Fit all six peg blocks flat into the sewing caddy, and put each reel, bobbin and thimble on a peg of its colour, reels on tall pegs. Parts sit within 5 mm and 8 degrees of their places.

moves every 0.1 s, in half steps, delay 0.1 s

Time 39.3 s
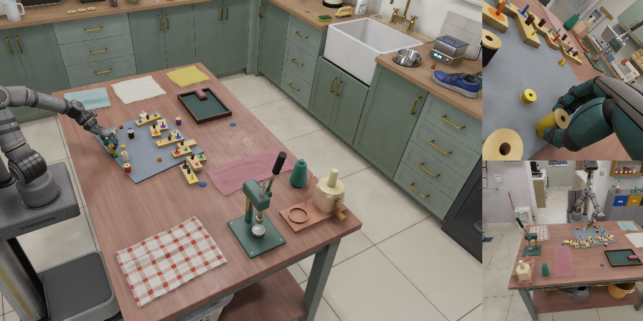C540 R369759572519598492590479462021t513522604i520556605m506557605e292677533

R522432512500494500500
R550436531500486500500m499496499
R579452550500478500500
R600474565500474500500
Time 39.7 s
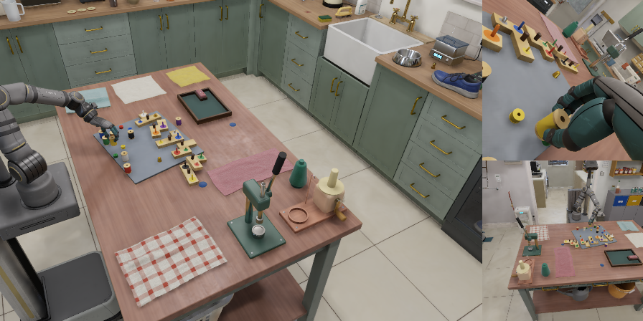C540 R372748575519598493592480465021t513522605i520556605m506556605e295674529

R607488570500472500500t501508498m500495498
R610498571500470500500t501509497i499497499
R610500571500470500500t501510497m500494498
R610502571502470499500
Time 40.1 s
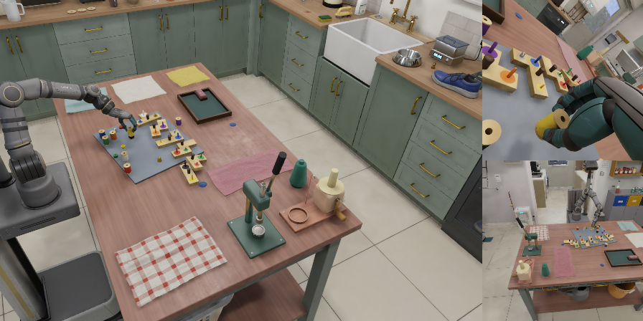C540 R391745588520598496596480481021t513522604i520556605m505556605e304677540

R608502572502470499500
R608502572503468501500
R608500572503468501500
R610500571503470501500
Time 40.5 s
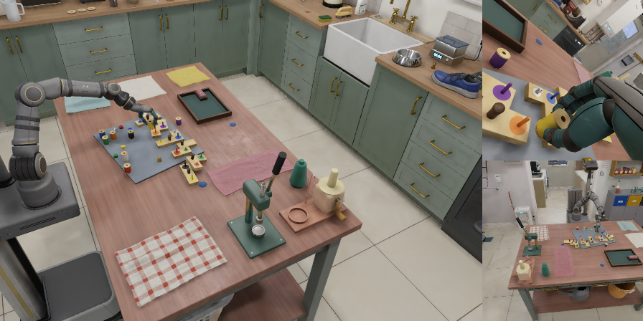C540 R410745601520598499598480500021t514523604i520556605m505556605e317683550

R608504572502470499500
R605518571502470499500
R598534563502470499500
R573560546503478501500
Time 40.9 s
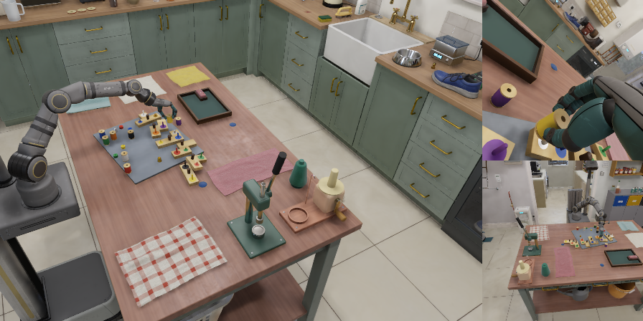C540 R429745615519598503596480518021t514523604i520556605m505556605e337694556

R546574527503486501500t499509498
R520570511
R506552504t499508498m500495498
R500534500t499506499i500498500m500496499
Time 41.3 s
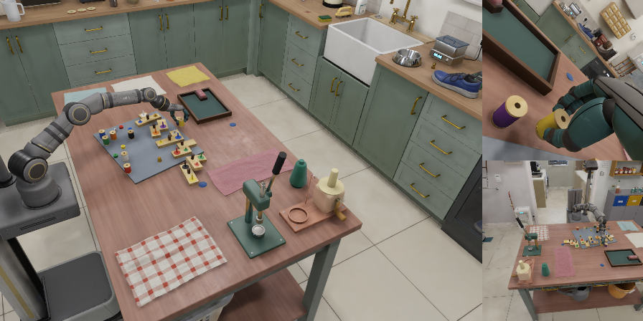C540 R440757622518598505594481528021t513522604i520556605m505556605e349708557

R500522500
R501512497
R501504497
hold
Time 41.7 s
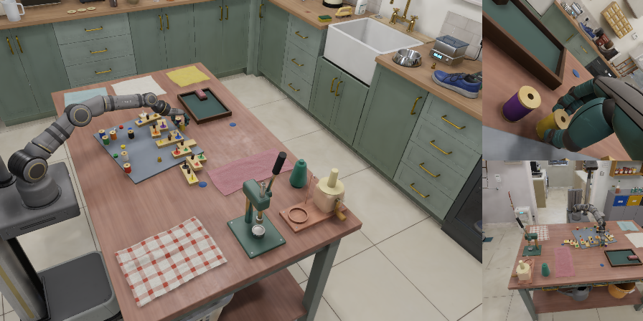C540 R440762622519598505594481528021t512522604i520556605m505556605e349709558

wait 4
R499500498
hold
hold
hold
R499496498t500503499i500499499m500498499
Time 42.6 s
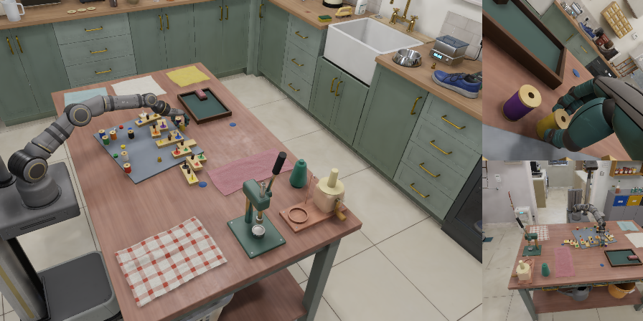C540 R440762622519598506594481528021t512522604i520556605m505557605e348709558

Rt501500500i500499500m500499500
Rt500499500i500501500m500501500
R502496499t500499500i500502500m500502500
Rt500498500i500503500m500503500
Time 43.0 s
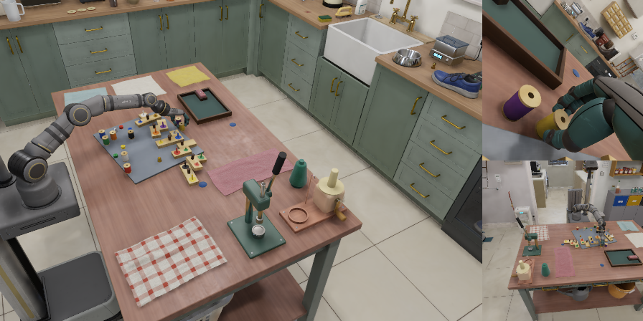C540 R439762622519598505594481528024t513520605i520556605m505557605e348709558

R501496497t500497500i500504500m500503500
R501488497t500494500i500507500m500506500
R498476496
R491456484
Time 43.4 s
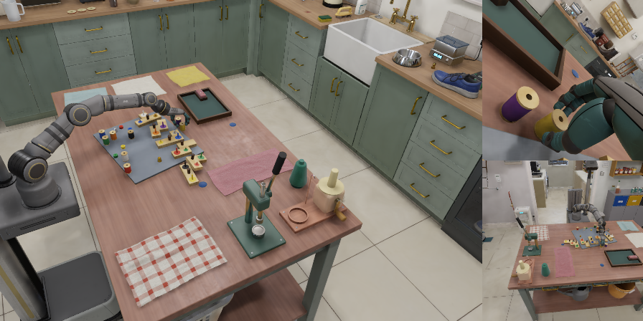C540 R439761622519598506594481528033t513517605i520562605m505562605e348709558

R482446466500504500500
R466452438500516500500
R449470413500530500500
R439484395500540500500
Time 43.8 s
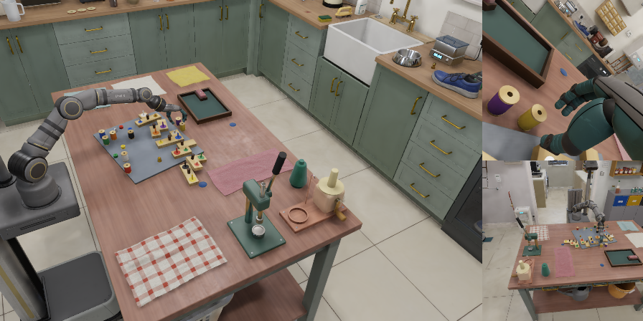C540 R435752615519598505595480523037t513514604i520564605m505565605e343699556

R435490390498544501500
R438492392498544501500
R439492393498544501500
R440492393497544499500
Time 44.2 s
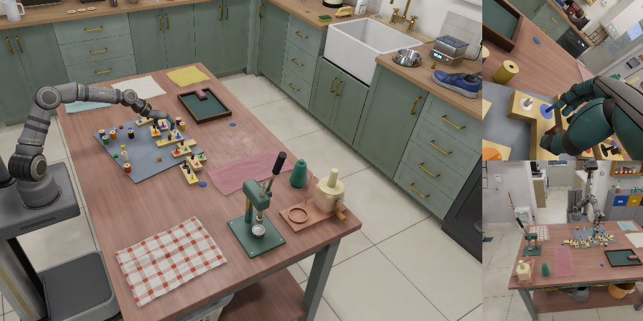C540 R424750595520598500598480497037t513514604i520564605m505565605e327688553

R438492392497546499500
R438492392498546501500
R438492392498546501500
R440492393498544501500e445484473
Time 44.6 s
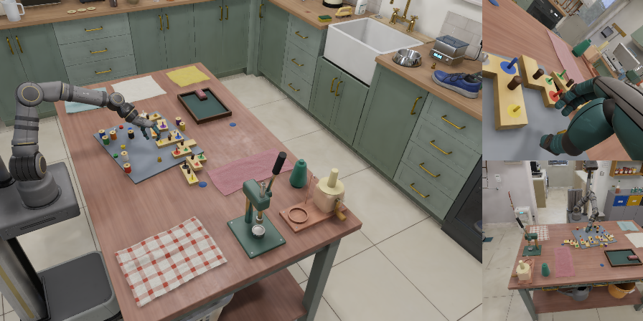C540 R412749575519598494593480470037t513514604i520564605m505565605e315682549

R439492393497544499500e448486474
R439492393497544499500
R439494395498544501500
R447500403498536501500
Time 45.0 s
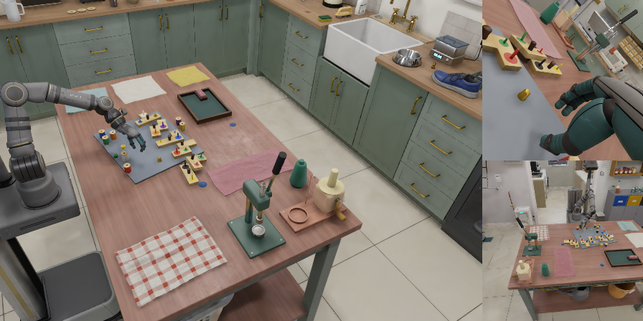C540 R401748555517598489581479446037t513514604i520564605m505565605e305678543

R452508416500528500500
R470518443
R483524470
R495518489498502501500
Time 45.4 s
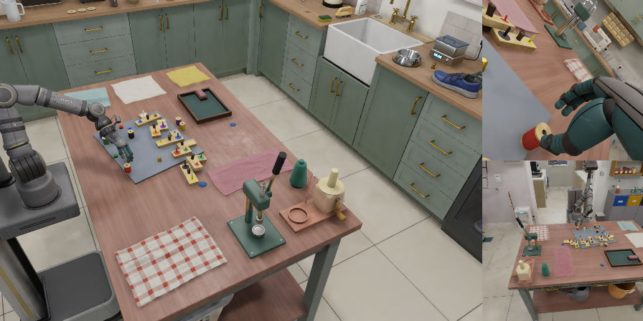C540 R393750541515598487572480434037t513514604i520564605m505565605e298677538

hold
hold
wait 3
R504500500
hold
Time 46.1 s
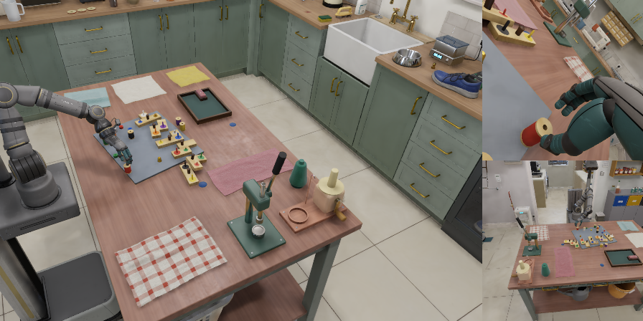C540 R393752541515598486572479434037t513514604i520564605m505565605e298678539

hold
hold
R502506499
R502516499
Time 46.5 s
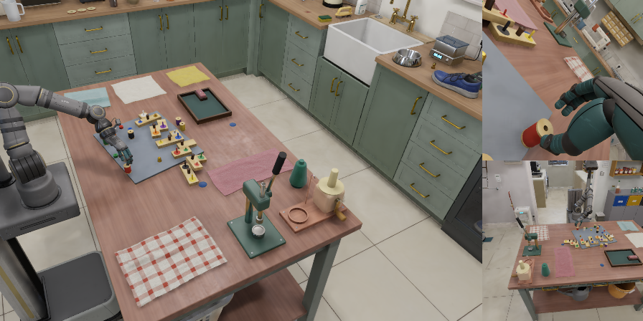C540 R393752541515598486572479434037t513514604i520564605m505565605e298678539

R502526499
R502532499500502500500
R502530499
R501524497
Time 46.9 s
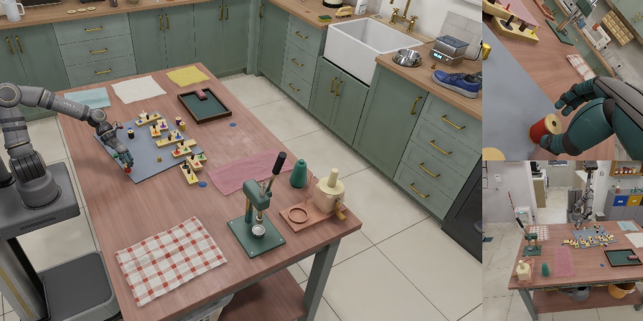C540 R393757541515598486572479433037t513514604i520564605m505565605e299679542

R501514497
hold
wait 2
R502502499t500506500i500496500m500495500
R502504499
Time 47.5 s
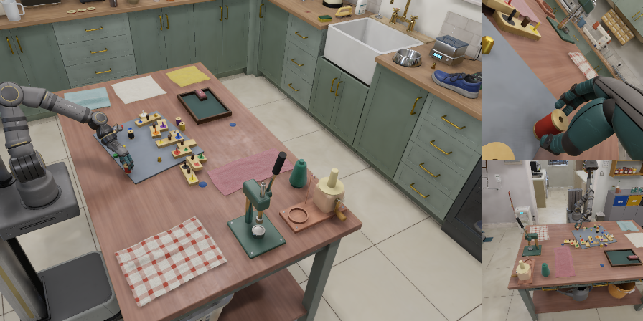C540 R393759541515598486571479433037t513514604i520564605m505565605e300680544

Rt500506500i500495500m500495500
Rt500505500i500496500m500495500
R502500499t500503500i500496500
Rt500503499i500499500m500498499
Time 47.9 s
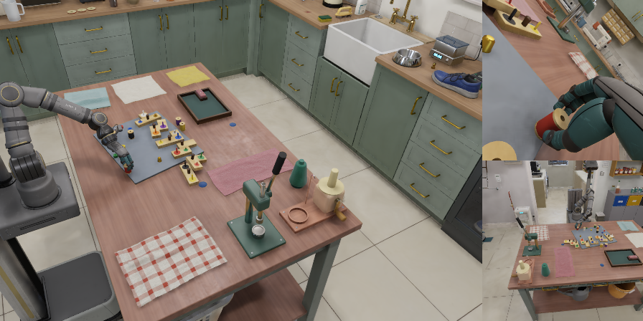C540 R393760541515598486571479433026t513521605i520559605m505559605e300680544

Rt500507498i500498499m500497498
Rt501511497i499496499m500495498
Rt501509498
Rt501509498
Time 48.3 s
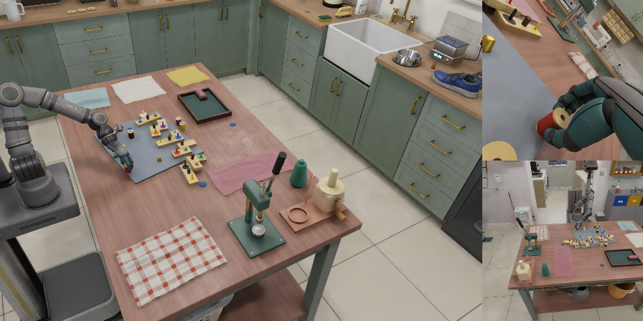C540 R393760541515598486571479433022t513523604i520558605m505557605e300680544

Ri500496499
R502498499t500509498
R502488499
R503474501
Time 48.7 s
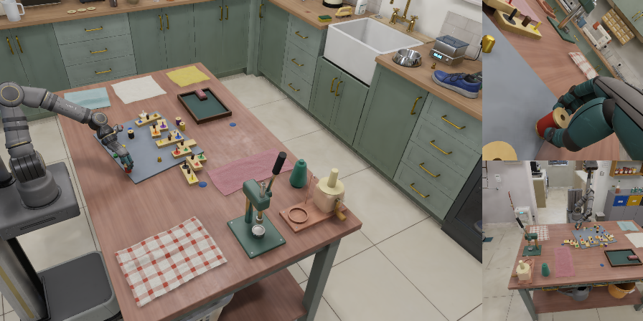C540 R393760541515598486571479433021t513523604i520557605m505557605e300680544

R512452502500498500500
R527438502500496500500
R559444506500490500500e535482481
R591460510500484500500
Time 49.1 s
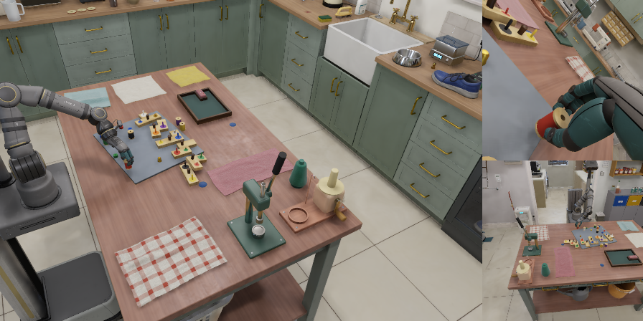C540 R395752541515598486572479434021t513523604i520557605m505557605e300678541

R615478515500480500500
R622490517502478499500
R622498517502476499500
R622502517502476499500
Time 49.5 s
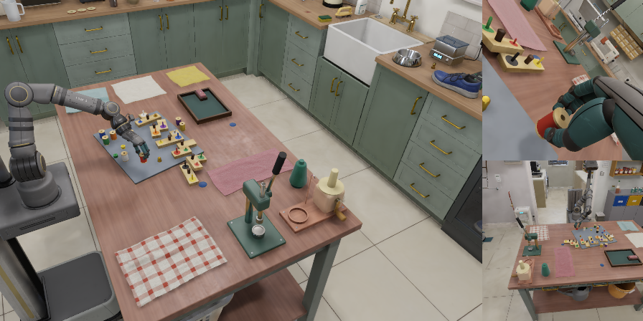C540 R413747544516598488579480442021t513523604i520557605m505557605e313677542

R624502518500476500500
R624502518502476499500
R624502518502476499500
R624502516502476499500
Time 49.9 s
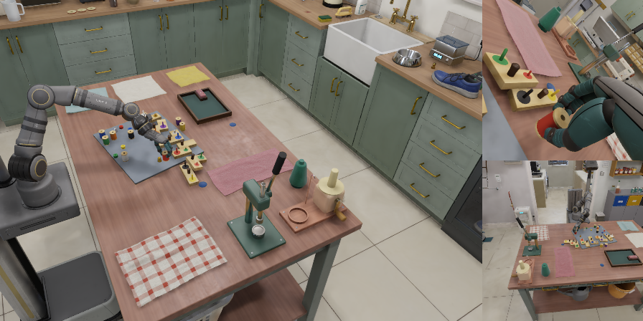C540 R435747548517598490587480454021t513523604i520557605m505557605e330682546

R624502518502476499500
R622504519502476499500
R620514517502478499500
R610530515502480499500
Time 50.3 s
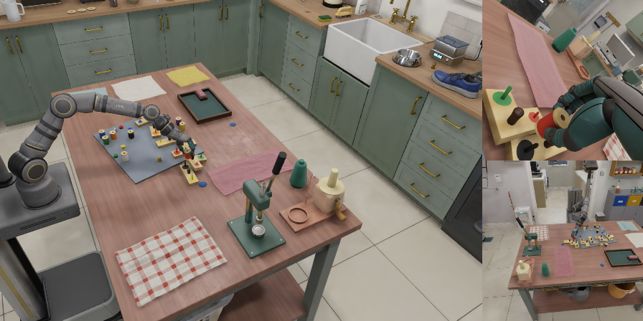C540 R458747551518598493592480467021t513523604i520557605m505557605e349691543

R583552511502484499500
R551568507502488499500
R523564503
R507548501
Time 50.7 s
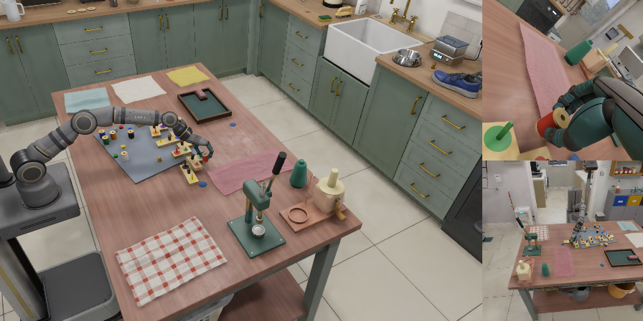C540 R474754554519598495595481477021t513523604i520557605m505557605e364705539

R500532500
R500522500
R500512500
hold
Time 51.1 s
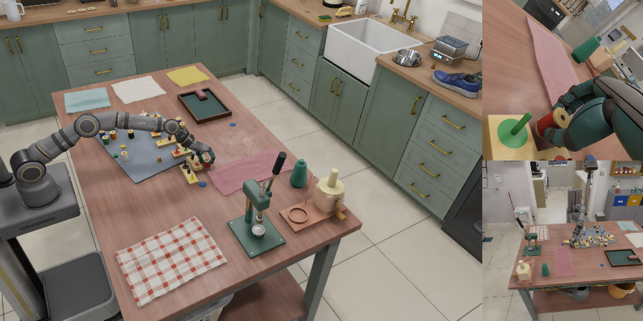C540 R475762554519598496596480478021t513523604i520557605m505557605e365708540

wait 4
R499500498
hold
hold
hold
R500496500t500504499i499498500m500498500
Rt500499500i500499500m500499500
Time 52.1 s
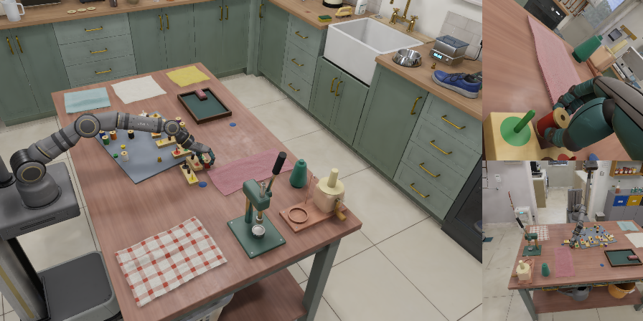C540 R475762554519598496596481478021t513523604i520557605m505557605e365708540

Ri500501500m500501500
R499498498t500499500i500502500m500502500
Rt500499500i500503500m500503500
R499496498t500497500i500503500m500503500
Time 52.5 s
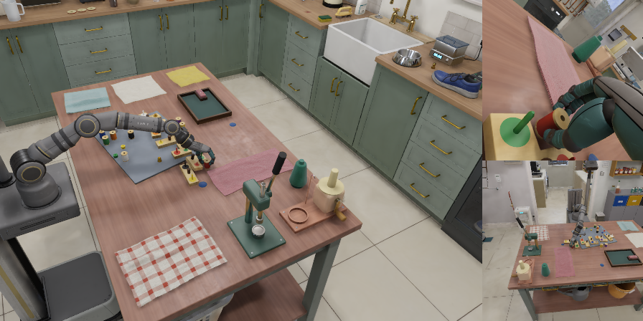C540 R475762554519598496596481478024t513521604i520559605m505558605e365708540

R500488500t500494500i500505500m500505500
R498476501t500494500i500503500
R493452503i500502500
R482436508500498500500t500497500i500501500
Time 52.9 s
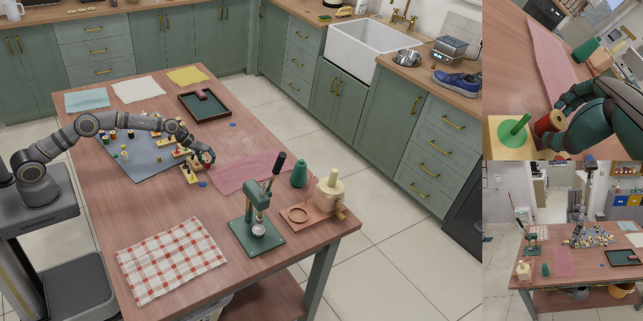C540 R475760554519598496596481478033t513517604i520563605m505563605e365707540

R453438524500492500500
R421454539500488500500
R398474551500484500500
R388488553500482500500
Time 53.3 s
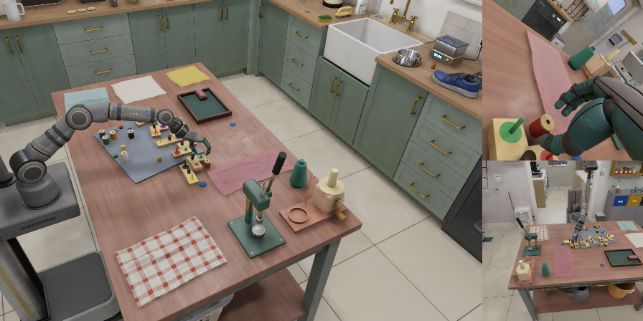C540 R467750558519598497596480482037t513514604i520564605m505564605e357697541

R389496555501480502500
R389498555501480502500
R389498555498480501500
R389498555498482501500
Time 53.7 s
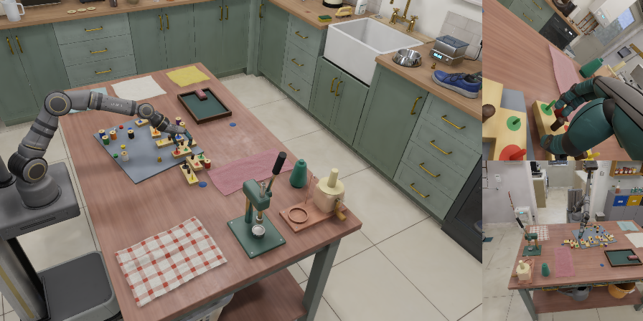C540 R446748568520598500598480494037t513514604i520564605m505564605e340684543

R389498557500482500500
R391498556501480502500
R390498554501480502500
R390498554498480501500
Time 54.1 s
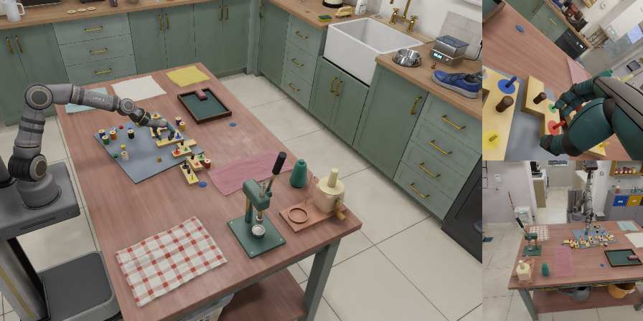C540 R426748578520598502598479506037t513514604i520564605m505564605e325678541

R389496555498480501500
R389496557500480500500
R389498557500480500500
R393500555500482500500
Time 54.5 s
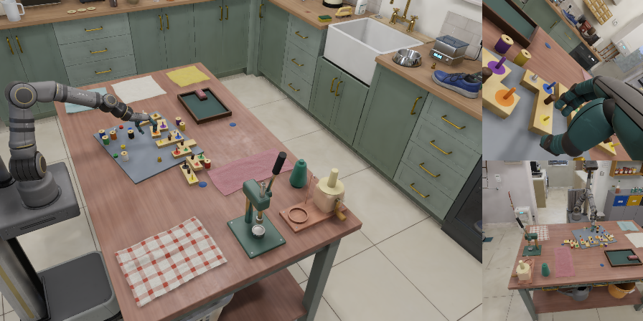C540 R405747589520598504596479519037t513514604i520564605m505564605e314674536

R401506549498486501500
R419514540501490502500
R448522526
R473526513
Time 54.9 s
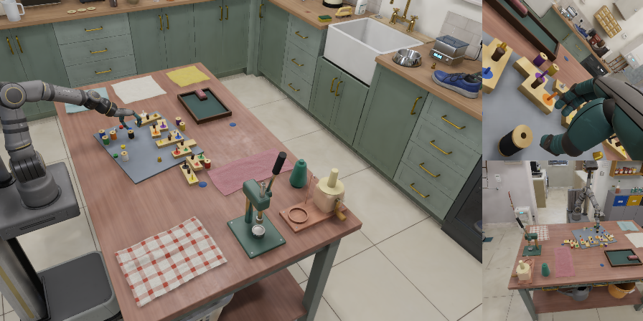C540 R386748598520598506594479528037t513514604i520564605m505564605e306673533

R491520504
hold
hold
hold
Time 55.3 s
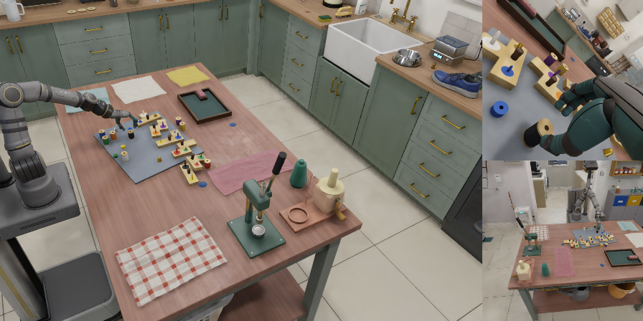C540 R383752600519598507594480528037t513514604i520564605m505564605e304674535

hold
hold
R504498498
hold
R504500498
R504500498
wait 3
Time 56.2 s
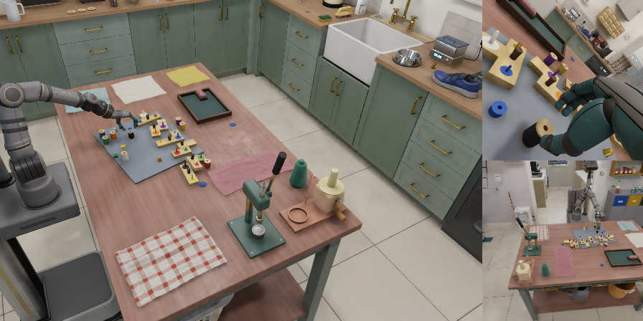C540 R383752599519598507594480528037t513514604i520564605m505564605e304674535

R502506499
R500514500
R500526500497500499500
R500532500
R502530499
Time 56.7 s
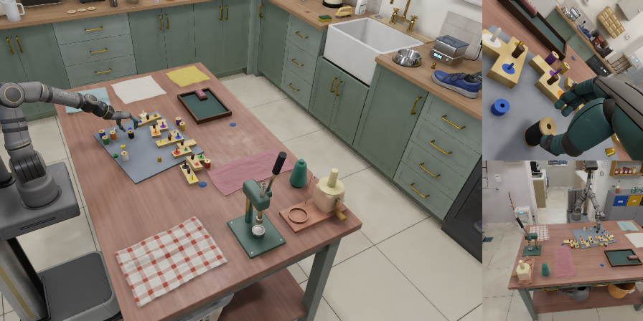C540 R383754600519598506594480528037t513514604i520564605m505564605e303675537

R504524498
R501514497
hold
hold
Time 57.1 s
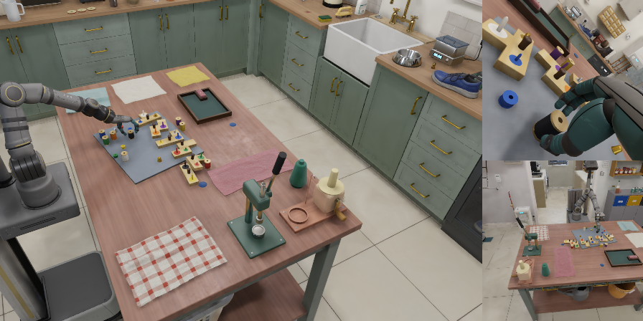C540 R383759600520598505594479529037t513514604i520564605m505564605e302678540

hold
R502502499t500503500i500498500m500497500
R502504499t500505500i500496500m500495500
Ri500496500m500495500
Rt500504500i500496500m500495500
